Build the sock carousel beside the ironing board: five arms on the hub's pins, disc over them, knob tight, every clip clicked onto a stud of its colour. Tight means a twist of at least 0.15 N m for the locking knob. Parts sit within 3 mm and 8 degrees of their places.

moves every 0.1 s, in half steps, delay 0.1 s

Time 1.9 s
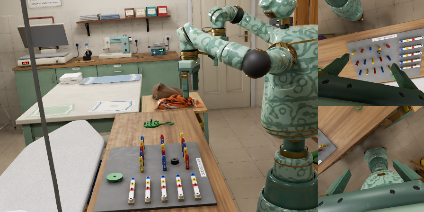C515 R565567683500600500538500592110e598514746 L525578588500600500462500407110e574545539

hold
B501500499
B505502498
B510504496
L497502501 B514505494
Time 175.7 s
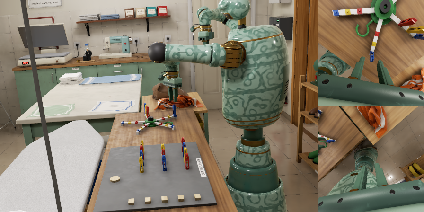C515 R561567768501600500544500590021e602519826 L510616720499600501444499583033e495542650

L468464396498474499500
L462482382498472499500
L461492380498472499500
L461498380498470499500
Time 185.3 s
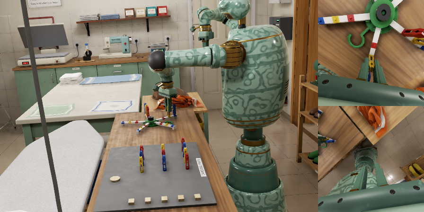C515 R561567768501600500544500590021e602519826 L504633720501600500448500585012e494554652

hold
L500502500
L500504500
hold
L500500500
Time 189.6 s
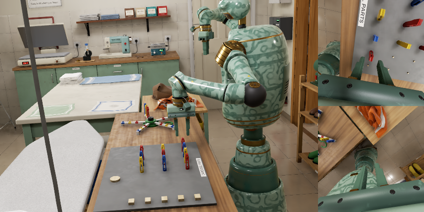C515 R561567768501600500544500590021e602519826 L514626605500600500400500498033e581581578

L501522498
L501536498500498500500
L501544498500498500500
L500538500500498500500
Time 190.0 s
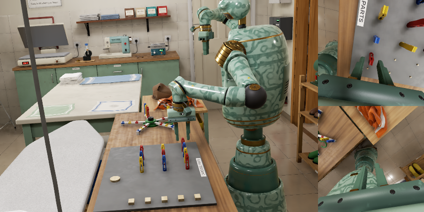C515 R561567768501600500544500590021e602519826 L514633605500600500400500497033e582584579

L500526500e502502501
L501512498
hold
hold
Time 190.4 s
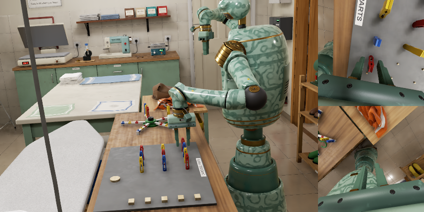C515 R561567768501600500544500590021e602519826 L514636604500600500400500496033e582585580

hold
L502500501500500500467
hold
L500500500
hold
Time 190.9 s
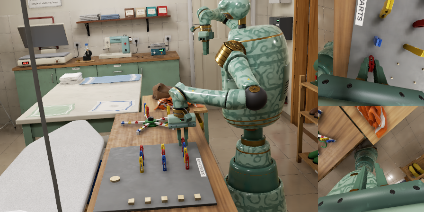C515 R561567768501600500544500590021e602519826 L514637604500600500400500496012e583585580

L500498500
L500490500
L499480502
L494470517500504500500
L485464538500508500500
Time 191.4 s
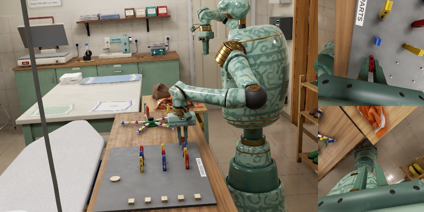C515 R561567768501600500544500590021e602519826 L514634605500600500400500497012e581581578

L475468565500514500500e434472488
L466476590500518500500
L461486604500522500500e380438494
L462490611500524500500e364414505
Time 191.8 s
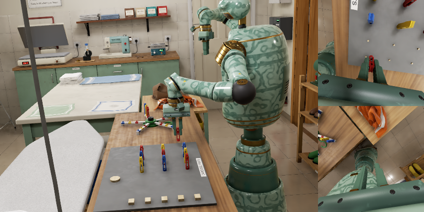C515 R561567768501600500544500590021e602519826 L508628621500600499400500508012e561571576

L465494613502524501500e356408528
L468498615502524501500
L475500620503524502500
L475498620503524502500
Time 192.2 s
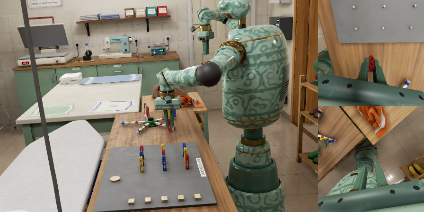C515 R561567768501600500544500590021e602519826 L501627646501600498403501526012e530555585

L478498619503524499500e395472589
L481498618503524499500e405480598
L485498619502524501500
L487496620502524501500
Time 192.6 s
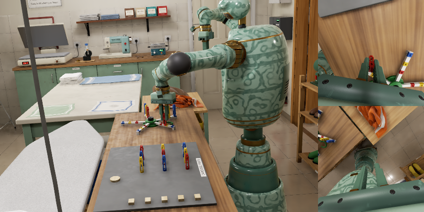C515 R560567768501600500544500590021e602519826 L497627671501600499410501543012e508549607

L491498621502524501500
L495500618503522502500
L495500611503522502500
L497502600502520501500
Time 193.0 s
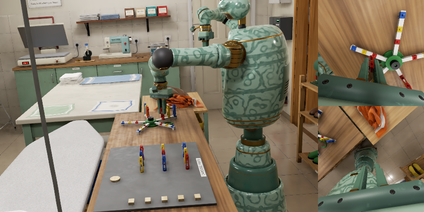C515 R560567768501600500544500590021e602519826 L495628697500600499419501558012e497548632

L501504584502516501500
L502504563502512501500
L501506539502508501500
L499508521
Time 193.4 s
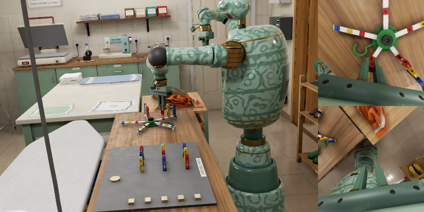C515 R561567768501600500544500590021e602519826 L496629713500600499426501567012e494550646

L500506507503502499500
hold
hold
L500498500
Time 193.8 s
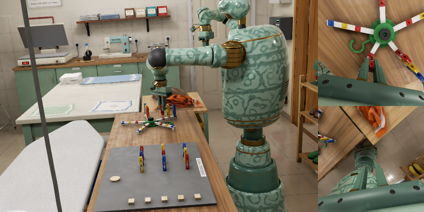C515 R561567768501600500544500590021e602519826 L496630715500600500427500568012e494551646

L500500500
L500506500499498502500
L502512501
L502512501500498500500
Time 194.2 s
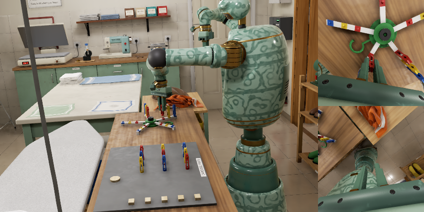C515 R561567768501600500544500590021e602519826 L496631715500600500426500567012e494551647

L501510498500502500500
L501508498500514500500
L501508498500528500500
L500508500500536500500
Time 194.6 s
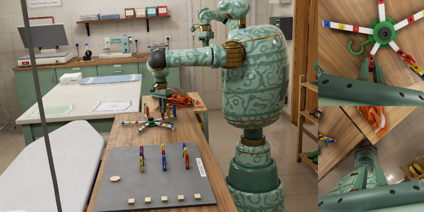C515 R561567768501600500544500590021e602519826 L496633715500600500434500575012e494553647

L500508500500534500500
L500510500500520500500
L501514498
L501518498
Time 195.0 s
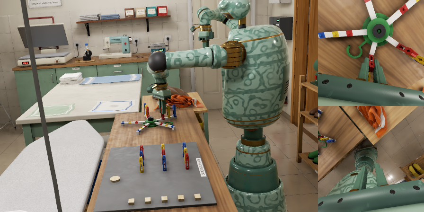C515 R561567768501600500544500590021e602519826 L496634715500600500447500585012e494555647

L501522498
L500522500
hold
L501514498
L501504498
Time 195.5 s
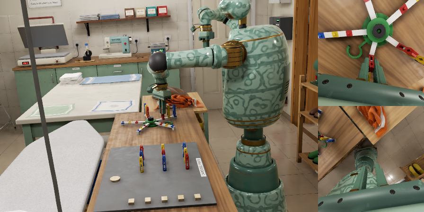C515 R561567768501600500544500590021e602519826 L496634715500600500447500585012e494555647

L501496498e500490500
L500490500
hold
L500494500
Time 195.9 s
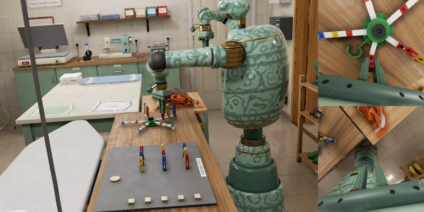C515 R561567768501600500544500590021e602519826 L496634715500600500447500585012e494554647

hold
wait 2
L501502498
L501504498
L500504500
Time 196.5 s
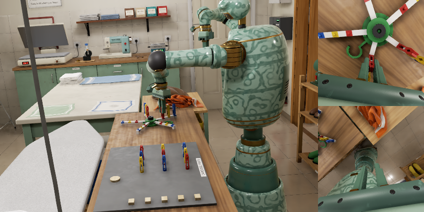C515 R561567768501600500544500590021e602519826 L496634715500600500447500585012e494554647

hold
hold
hold
L501498498499502502521
hold
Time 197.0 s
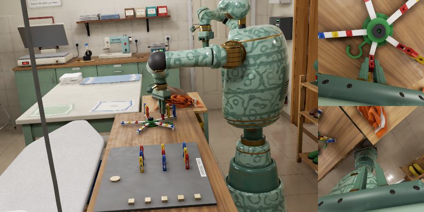C515 R560567768501600500544500590021e602519826 L496634715500600500447500585012e494554647

L503498499500500500500
hold
L500494500
L500484500
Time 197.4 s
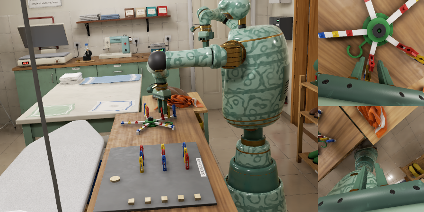C515 R561567768501600500544500590021e602519826 L496634715500600500447500585033e494554647

L500468500
L500446500
L498428484500496500500
L494420458500490500500
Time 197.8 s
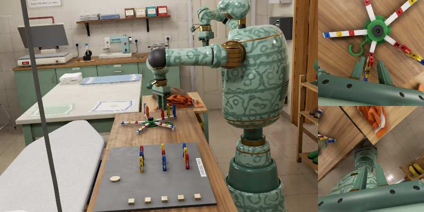C515 R560567768501600500544500590021e602519826 L495625715500600500447500585033e495547644

L488428426500484500500
L483448401498478499500
L480470384498472499500
L478486379498470499500
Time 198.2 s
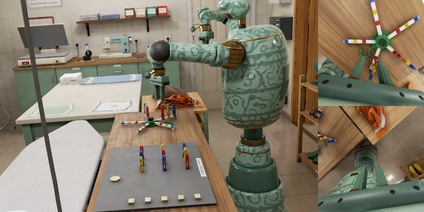C515 R561567768501600500544500590021e602519826 L492612698499600500436499577033e500541623

L478494376498472499500
L479498377498472499500
L479500377498470499500
L479502374498470499500
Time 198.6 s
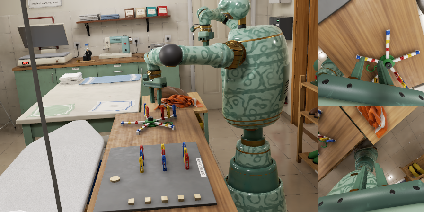C515 R561567768501600500544500590021e602519827 L487610671499600501420499561033e513546600

L479502374498472499500
L478502376498472499500
L479500377498472499500
L478500376498470499500
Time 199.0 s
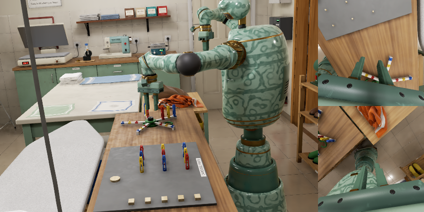C515 R561567768501600500544500590021e602519827 L482610645500600501409500542033e529553586

L479502377498470499500
L479504377497470501500e552526474
L478506376497472501500e544526481
L479512377498472499500e532522487
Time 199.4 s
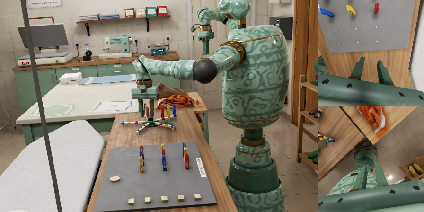C515 R561567768501600500544500590021e602519826 L477610619500600501402500522033e541558580

L482522384498472499500
L483536394497474501500
L486546415497480501500
L491550444497488501500
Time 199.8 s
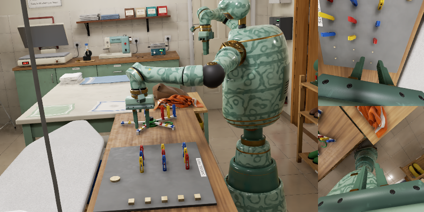C515 R561567768501600500544500590021e602519826 L473616595500600501400500502033e544560578

L495546468497492501500
L500534486
L502520494
hold
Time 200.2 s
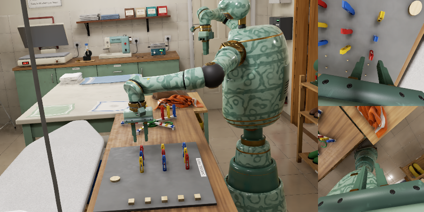C515 R560567768501600500544500590021e602519826 L472625589500600500400500498033e543560579

hold
hold
L500510500
L500524500500498500500
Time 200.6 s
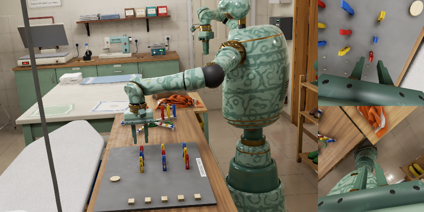C515 R561567768501600500544500590021e602519826 L472626589500600500400500498033e543560579

L500538500
L499546502
L500540500
L500526500
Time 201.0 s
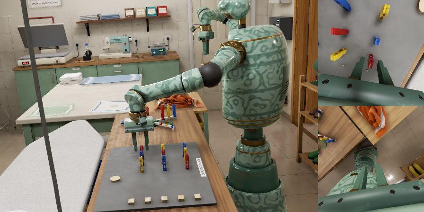C515 R560567768501600500544500590021e602519826 L472635589500600500400500497033e541559580

L500512500
hold
hold
L501498498500498500467
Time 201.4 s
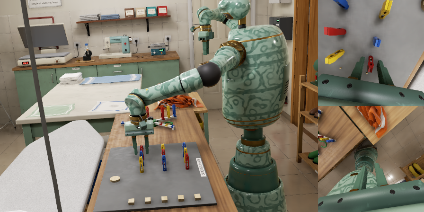C515 R561567768501600500544500590021e602519826 L472637589500600500400500497033e540559580

hold
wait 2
L500498500
L500490500
L500480504499502502500
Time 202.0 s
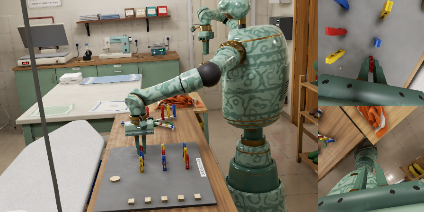C515 R561567768501600500544500590021e602519826 L472636589501600500400501496012e540559580

L498468522499508502500
L498462544500516500500
L494468575501526498500
L490478601501534498500
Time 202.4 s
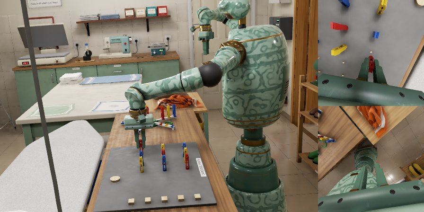C515 R561567768501600500544500590021e602519826 L471630596499600500400499504012e540558580

L487488616500538500500
L488492621502540501500
L488496621501542498500
L487498623501542498500
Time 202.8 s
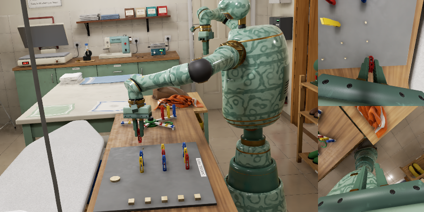C515 R561567768501600500544500590021e602519826 L469627621500600499406500533012e528554587

L487498623502542501500
L489498624502542501500e433476564
L490498622502542501500
L488496621502542501500
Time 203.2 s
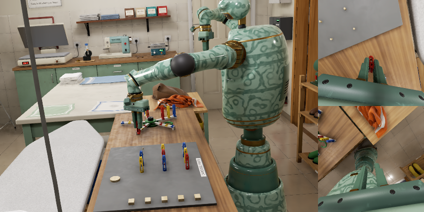C515 R560567768501600500544500590021e602519826 L466627648500600499421501562012e513549601

L487498623500542500500
L487498623500542500500
L487500623502542501500
L489500619502540501500
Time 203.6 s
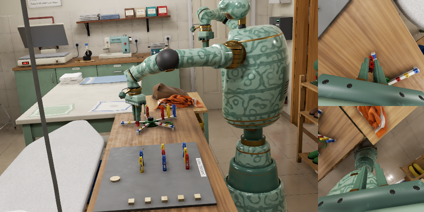C515 R560567768501600500544500590021e602519826 L464627675500600499445501583012e500549621

L490500615502538501500e470504595
L489500605502536501500e478504593
L491502584502530501500
L492504564502522501500
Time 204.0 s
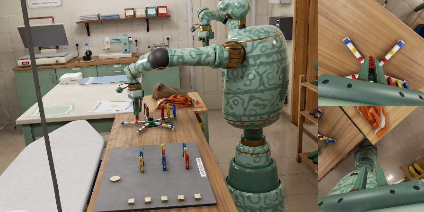C515 R560567768501600500544500590021e602519826 L462628699501600499471501596012e495550641

L496508540502514501500
L496508521502508501500
L498506506
hold
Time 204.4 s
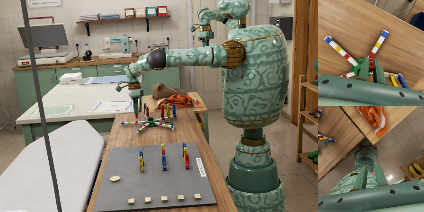C515 R560567768501600500544500590021e602519826 L461630707500600500480500598012e494552646

hold
hold
hold
L497504501
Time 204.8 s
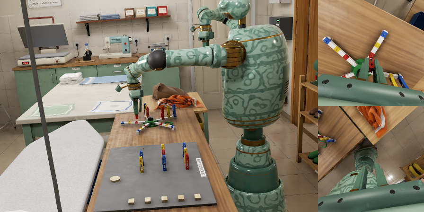C515 R561567768501600500544500590021e602519826 L461630707500600500480500598012e494552646

L496512502
L498514503
L497510501499502502500
L501508498499516502500
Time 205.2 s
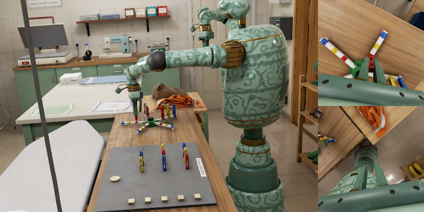C515 R560567768501600500544500590021e602519826 L460633707500600500480500598012e494554648

L503508499500530500500
L500508500500536500500
L500506500500534500500
L501510498500520500500
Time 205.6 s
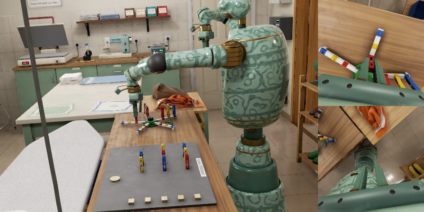C515 R561567768501600500544500590021e602519826 L460634707499600500505500600012e494556647

L501514498
L501520498
L501524498
hold
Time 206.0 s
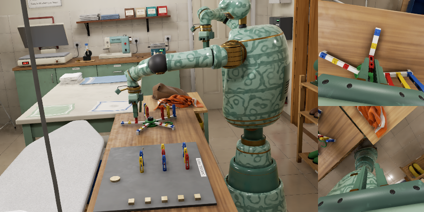C515 R561567768500600500544500590021e602519826 L460634707499600500508500600012e494557647

hold
L501514498
L501504498
L501498498
L501492498e499488502
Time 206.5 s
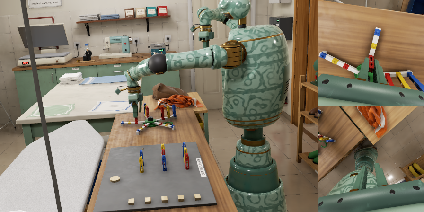C515 R560567768501600500544500590021e602519826 L460634707500600500508500600012e494557647

L501490498500500500500
hold
hold
hold
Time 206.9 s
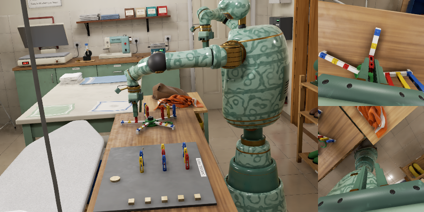C515 R560567768501600500544500590021e602519826 L460634707499600500508500600012e494555647

L500502500
L502504501
L502504501
hold
hold
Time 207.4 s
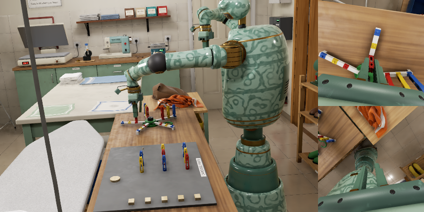C515 R560567768501600500544500590021e602519826 L460634707500600500508500600012e494556647

L501500498500500500521
hold
hold
hold
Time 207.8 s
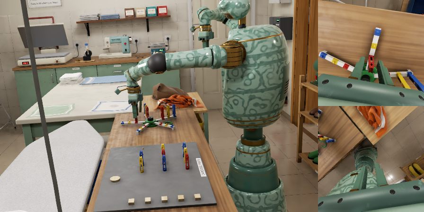C515 R561567768501600500544500590021e602519826 L460634707500600500508500600033e494556647

L500496500
L502488501
L502476501
L501454498
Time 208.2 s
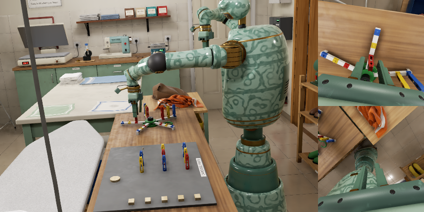C515 R560567768501600500544500590021e602519826 L460632708500600500508500600033e494555647

L502432494500498500500
L510422470500488500500
L519428441500476500500
L525450409500464500500e519458412
